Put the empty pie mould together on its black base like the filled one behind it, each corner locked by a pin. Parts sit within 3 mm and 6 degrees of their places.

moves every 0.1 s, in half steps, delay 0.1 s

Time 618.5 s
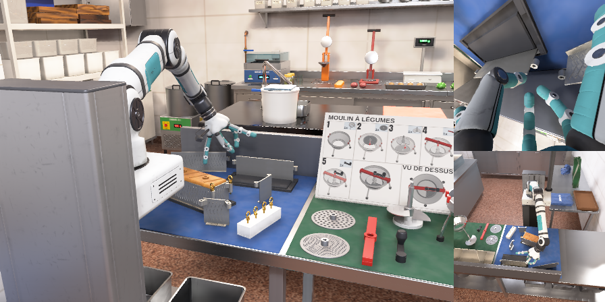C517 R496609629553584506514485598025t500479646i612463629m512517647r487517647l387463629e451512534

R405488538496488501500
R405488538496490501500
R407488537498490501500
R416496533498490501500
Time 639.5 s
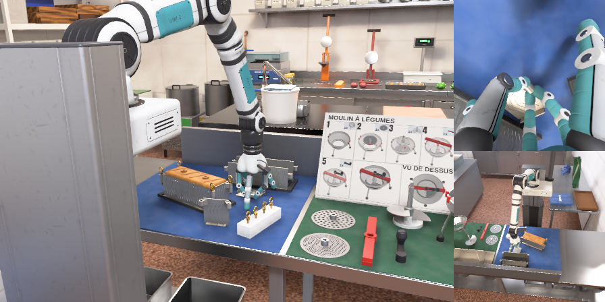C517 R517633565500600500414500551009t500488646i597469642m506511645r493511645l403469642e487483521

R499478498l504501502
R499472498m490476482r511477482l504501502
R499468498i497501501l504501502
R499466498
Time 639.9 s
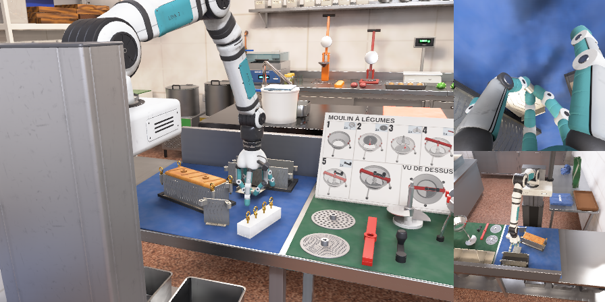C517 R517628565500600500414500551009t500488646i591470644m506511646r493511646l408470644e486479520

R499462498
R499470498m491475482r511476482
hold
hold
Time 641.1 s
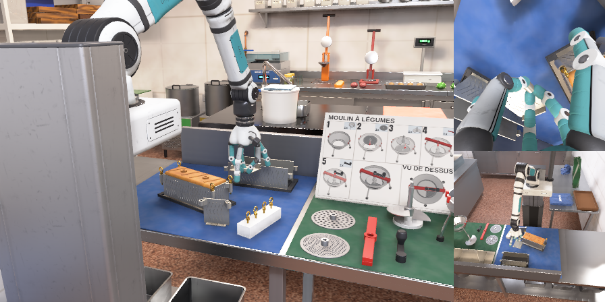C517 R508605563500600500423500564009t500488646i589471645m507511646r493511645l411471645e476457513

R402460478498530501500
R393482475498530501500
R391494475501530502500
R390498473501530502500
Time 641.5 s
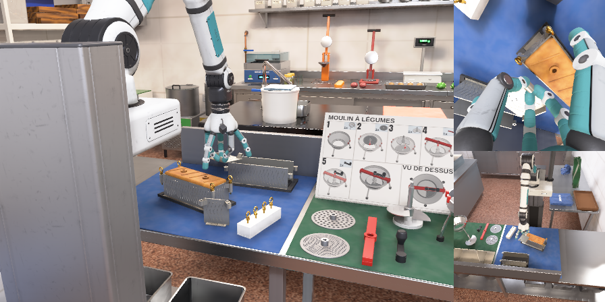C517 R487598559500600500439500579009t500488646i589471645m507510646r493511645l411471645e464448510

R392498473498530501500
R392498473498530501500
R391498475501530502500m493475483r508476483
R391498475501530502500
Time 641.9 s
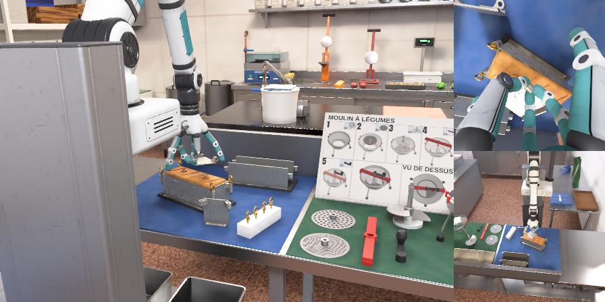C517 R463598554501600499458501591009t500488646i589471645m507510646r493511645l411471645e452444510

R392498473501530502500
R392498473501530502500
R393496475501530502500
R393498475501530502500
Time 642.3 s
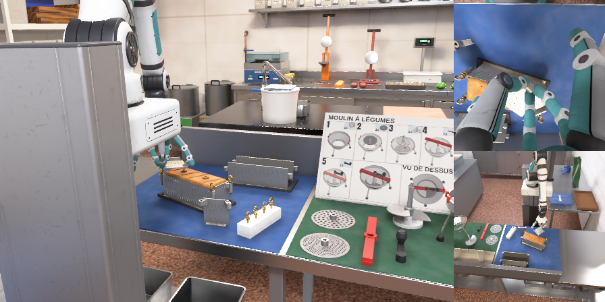C517 R440598549500600500479500598009t500488646i589471645m507510646r493511645l411471645e438441509

R392500473500530500500t500528478m493476483r507476483
R393506475500530500500
R393516477501530502500
R400534477501530502500
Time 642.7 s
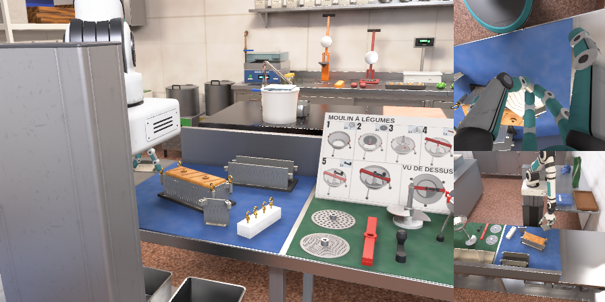C517 R417599544501600500502500600009t500488646i589471645m507510645r493511645l411471645e423442508

R406550477501530502500
R413564479501530502500
R422572481501530502500m494476484r506476484
R431574485501526502500
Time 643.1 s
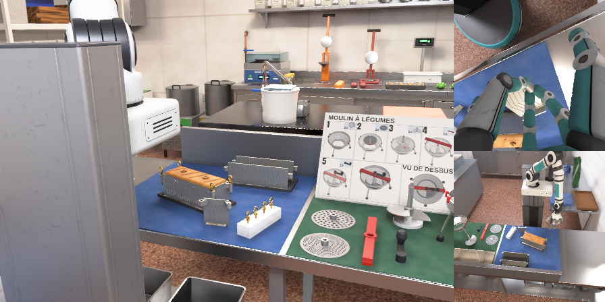C517 R397611539501600500524500597009t500488646i589471645m507510645r493511645l411471645e408453513

R442568488501522502500
R464552490501514502500
R484534494501508502500
R497516497
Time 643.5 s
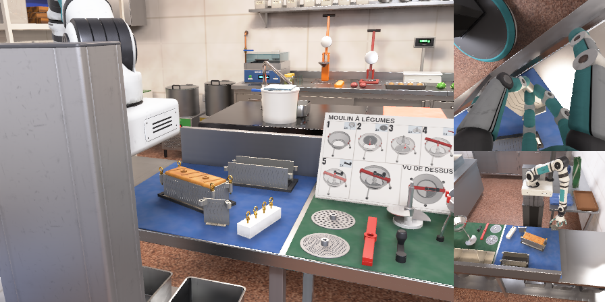C517 R386624537500600500537500593009t500487646i589471645m507510645r493510645l411471645e400463516

hold
hold
hold
R498504494
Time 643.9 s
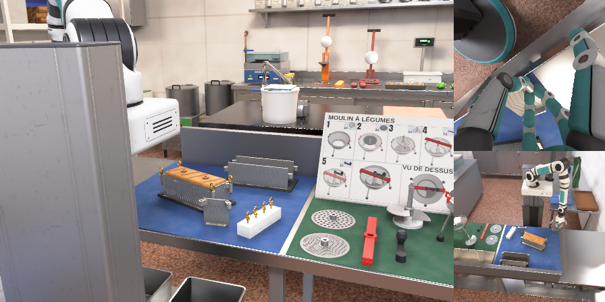C517 R386625537500600500538500593009t500487646i589471645m507510645r493510645l411471645e399464516

R497512488m495476484r506476484
R496520485
R498524486
R499524490
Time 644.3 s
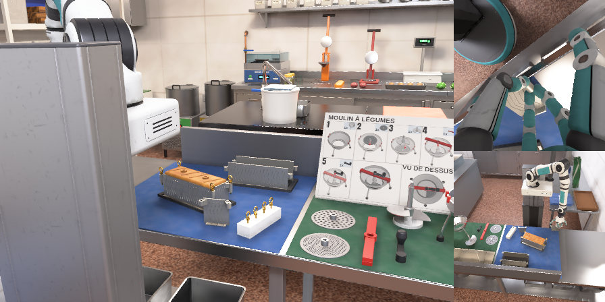C517 R385629535500600500538500593009t500487646i589471645m508510645r493510645l411471645e397467517

R501518496
R501512498
R502508499
hold
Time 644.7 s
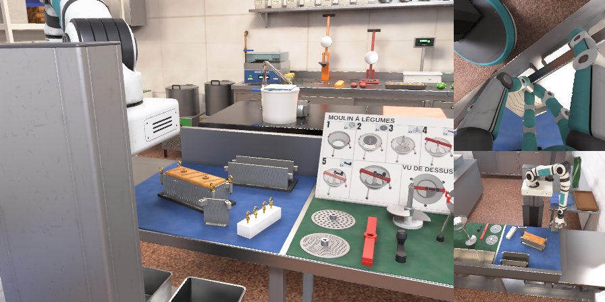C517 R385633535500600500538500593009t500487646i589471645m508510645r493510645l411471645e396470518

Rm495476485r505476485
hold
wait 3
R503498497
hold
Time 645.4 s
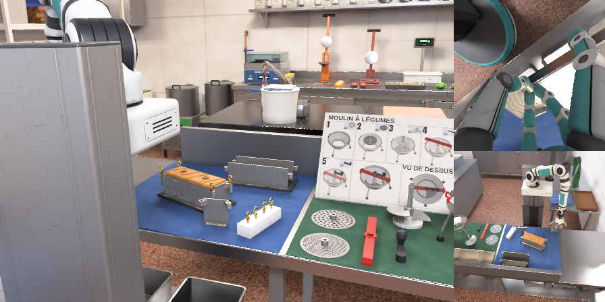C517 R385633535500600500538500593009t500487646i589471645m508510646r493510645l411471645e396470519

hold
hold
Rt500516490m496489493r504489493
Rt500501500m500499500r500499500
Rt500499500m501500500r499500500
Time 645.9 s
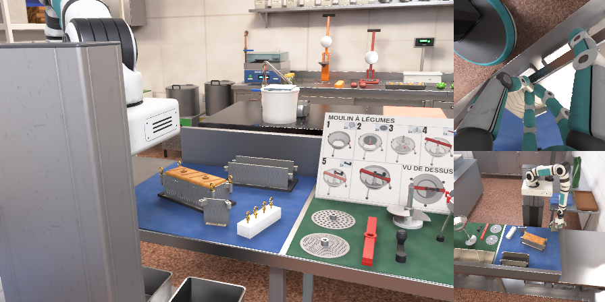C517 R385633535500600500538500593011t500486647i589471645m508510646r493511646l411471645e396470519

Rm501500500r499500500
Rt500500499m501500499r499500499
Rt500500499m501500499r499500499
Rt500496499i502499499m503504500r496504500l498500499
Rt500495499i511496494m504506500r495505500l488496493
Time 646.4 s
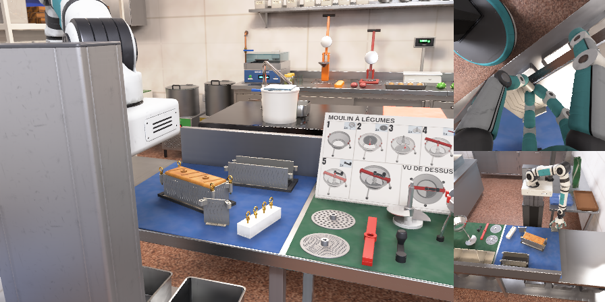C517 R385633535500600500538500593016t500483646i589471645m510512646r491513645l410471645e396470519

Ri516495491r496504501l485495491
Rt500498500i515495490r498502501l485495490
Rt500500501i512496491m500501501l488496491
R501496498i509497493l491497493
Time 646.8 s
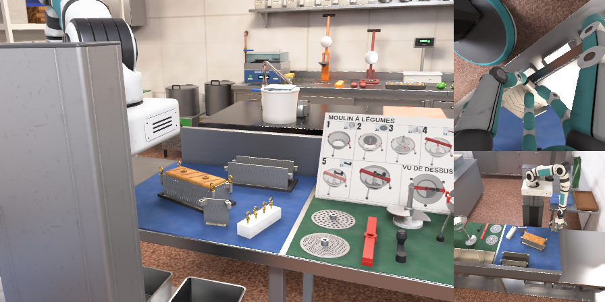C517 R385633535500600500538500593026t500479646i606465634m513517646r487517646l393465634e396470519

R501488498i506498495l494498495
R501476498
R503470495505502503500
R506468492515508508500i501500499
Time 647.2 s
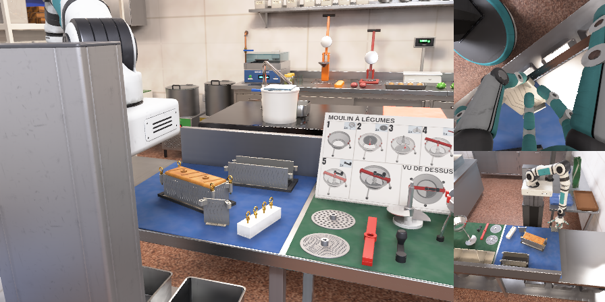C517 R385629535499600501538499592026t500479647i612464630m512517647r487517646l387463629e397467517

R510472485524508512500
R519480478529508508500
R526490476531504499500
R524496476533500491500
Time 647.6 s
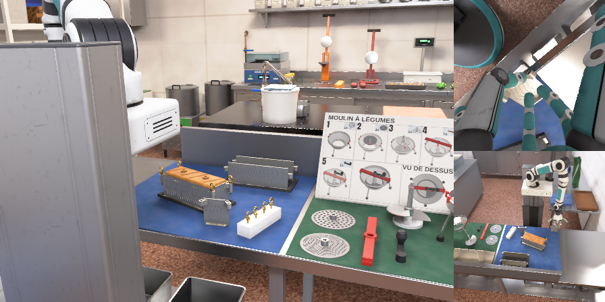C517 R388625532494598520543484589026t500479647i613464629m512517647r487517646l387463629e396462513

R522500477534498482500
R519502478533498476500
R515504481530498475500
R510508483528498473500
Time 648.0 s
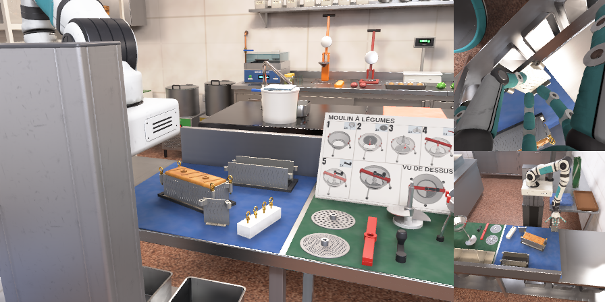C517 R392625528508590542538458583026t500479647i613464629m512517647r487517646l387463629e383467506

R504514484528498475500
R498516486527502478500
R499512488524504483500
R498508492518504489500
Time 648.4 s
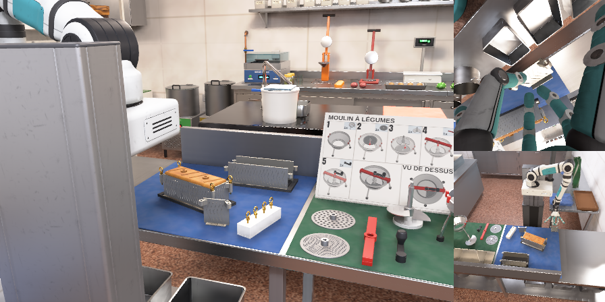C517 R393628526522578558530438572026t500479647i613464629m512517647r487517646l387463629e369478496

R501504496511502495500
hold
R502500499502500499500
hold
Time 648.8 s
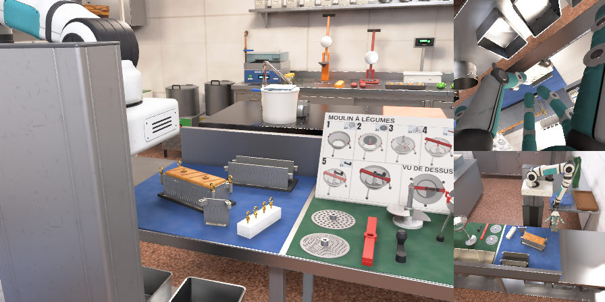C517 R393628526525574562528433569026t500479647i613464629m512517647r487517646l387463629e366481494

hold
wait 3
R501500502
hold
hold
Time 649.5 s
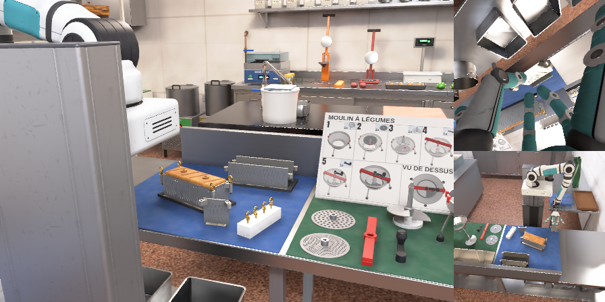C517 R393629526525574562528433569026t500479647i613464629m512517647r487517646l387463629e366481494

hold
R502508501500498500500
R504520505500496500500
R505530509500492500500
R506534513500492500500
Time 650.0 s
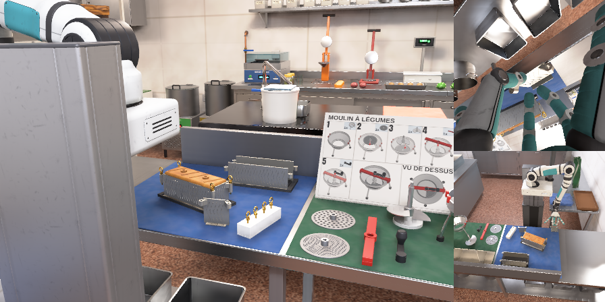C517 R393632527524574562527433569026t500479647i613464629m512517647r487517646l387463629e366485496

R507524517500494500500
R509510518
R509500516
R506496515
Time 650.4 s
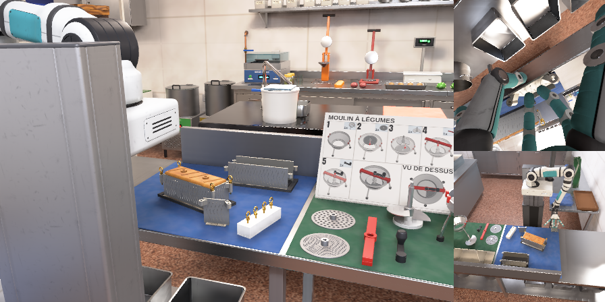C517 R394636531522574563524433570026t500479647i613464629m512517647r487517646l387463629e368489500

R505488509499498502500
R504478505497498505500
R505474503496498507500
R505474503495498510500
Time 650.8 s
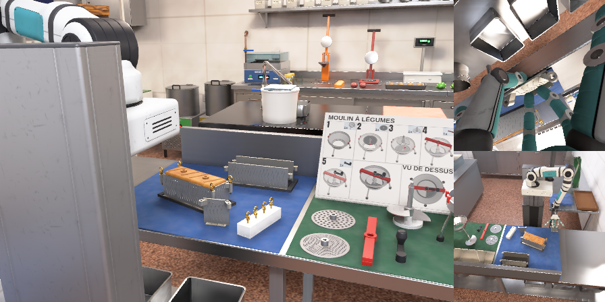C517 R395633533520576562525435571026t500479647i613464629m512517647r487517646l387463629e371484503

R506476505493498510500
R506478507493498510500
R506480507493498510500
R507480508493498510500
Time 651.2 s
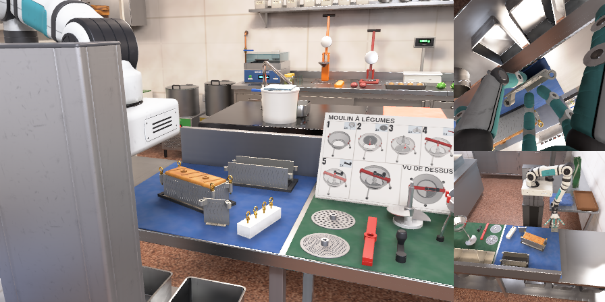C517 R395629534513580559529440575026t500479647i613464629m512517647r487517646l387463629e378477507

R507480510491498513500
R507480510491498513500
R508480512491498513500
R508482514491496513500
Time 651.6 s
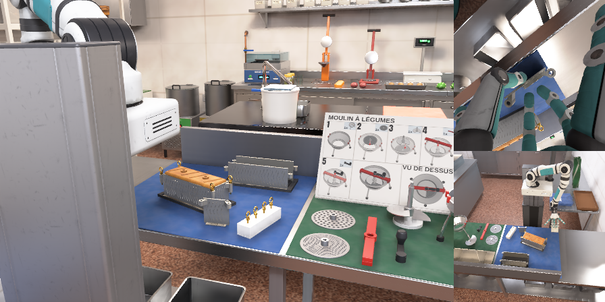C517 R396625536505584554532448579026t500479647i613464629m512517647r487517646l387463629e387470512

R510484514489496513500
R509484516490498515500
R509486516490498515500
R511488516492496515500
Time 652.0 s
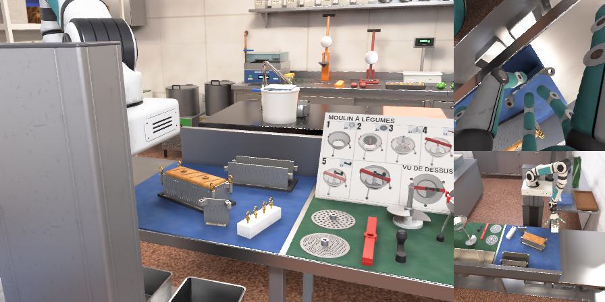C517 R397622539495588547536457583026t500479647i613464629m512517647r487517646l387463629e399464517

R511488516490496515500
R509490518490496515500
R510490520490496515500
R510492520490498515500
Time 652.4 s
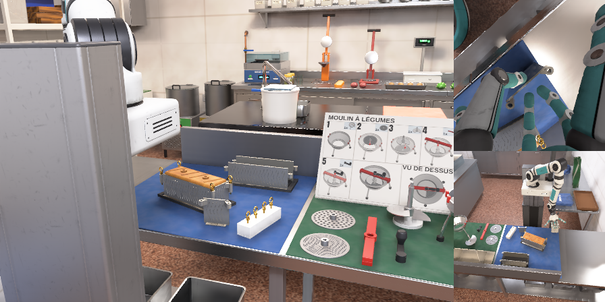C517 R399620543484590540537468587026t500479647i613464629m512517647r487517646l387463629e410461520

R510494520488498516500
R510496520488496516500
R512496519490496515500
R509498518490496515500
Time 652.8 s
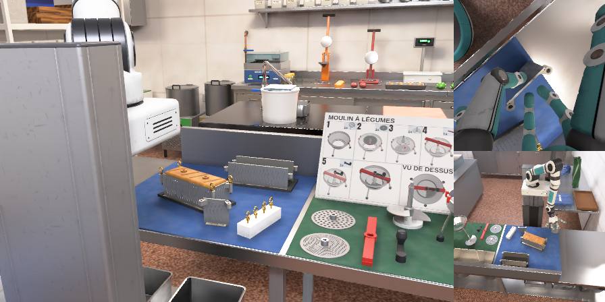C517 R401619548473591532538479590026t500479647i613464629m512517647r487517646l387463629e421460523

R507500508493498510500
hold
hold
hold
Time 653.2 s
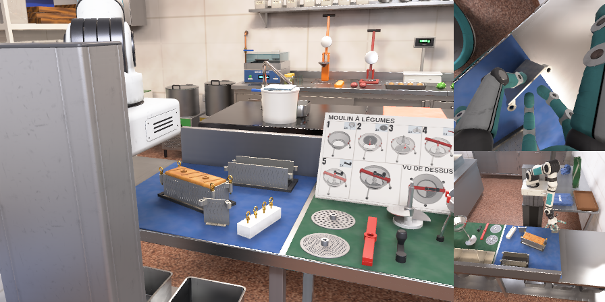C517 R402619550467590528538485591026t500479647i613464629m512517647r487517646l387463629e424461524

hold
hold
R501496498
R501496496
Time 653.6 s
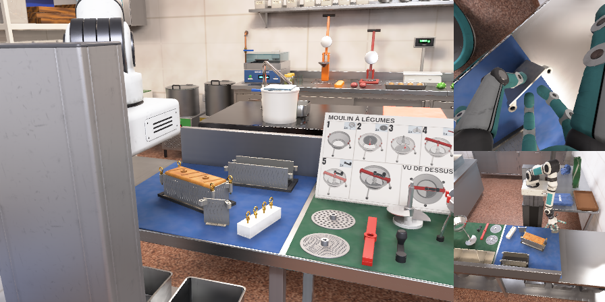C517 R402619550467590528538485591026t500479647i613464629m512517647r487517646l387463629e424461524

hold
hold
hold
R500500494t500504500m498497500r502498500
R499500490500502500500t500506500m497496500r503497500
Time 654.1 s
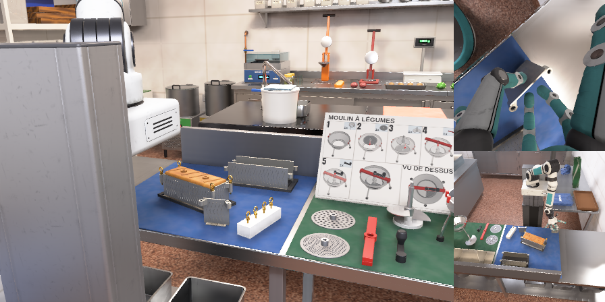C517 R401619549467590528538485591025t500479647i613464629m512517647r487517646l387463629e424461524

R499500490m497496500r503497500
R498500494t500506500m497495500r503496500
Rt500506500m497495500r503496500
R501500498t500506500m497495500r503496500
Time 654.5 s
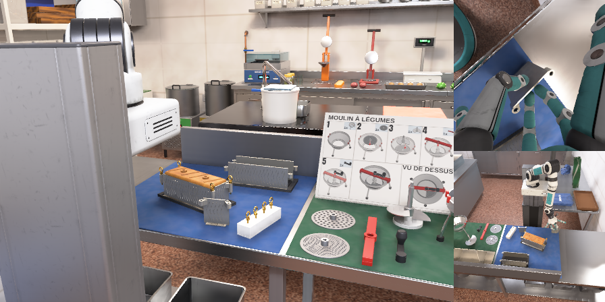C517 R401619548468590529539485591013t500487647i613464629m509512647r491513647l387463629e423461524

Rt500506500m496495500r503496500
Rt500506500m496495500r503496500
Rt500501499m495494501r503495499
Rm499499498r504494501
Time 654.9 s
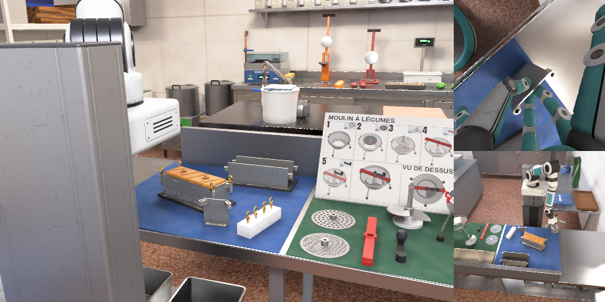C517 R401619548468590529539485591004t500492648i613464629m507508649r493509648l387463629e423461524

Rt500509495i499500501m494492494r505494496
Rt500522487i495501504m488484486r511487488l502501502
Rt500530478i494502505m482477479r516480479l505502505
Rt500531475i494502505m481474475r518477476l507502506
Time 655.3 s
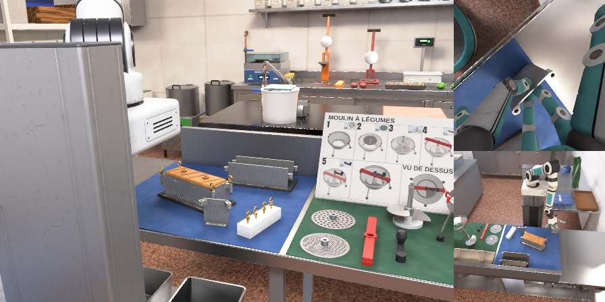C517 R401620548468590529539485591001t500494647i610464631m505507648r494508648l388464630e423461524

Rt500530476i494502505m481473475r517477477l507502506
Rt500529477i494502505r517477478l506502505
R501496498i494502504l506502505
R503486497500502500500i494502504
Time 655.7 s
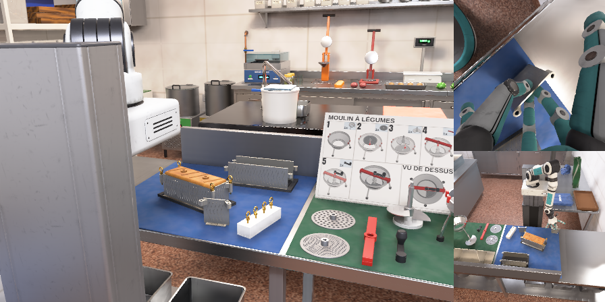C517 R401620548468590529539485591000t500495646i603467637m505507648r494508647l396466637e423461524

R508472500499504498500i494502504
R524456512503508497500i493502504
R540442524505516496500i493502504
R554432534507522496500
